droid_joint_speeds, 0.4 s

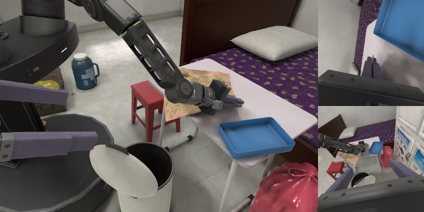R joints 36 11 -11 116 56 64 44, 470 -329 866, 56 67 -50, 77 -64 0, 110. L joints -25 100 -31 47 92 -44 45, 787 134 612, 77 51 -39, -32 -22 -92, 2. Torso joints 430. Camera 656 -536 1082, -18 76 -62, 97 24 1

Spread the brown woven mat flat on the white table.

[0.00, 0.00, 0.00, 0.00, 0.00, 0.00, 0.00, 0.00, 0.04, 0.04, 0.03, -0.12, 0.04, -0.03, -0.11, 0.99, 0.000]
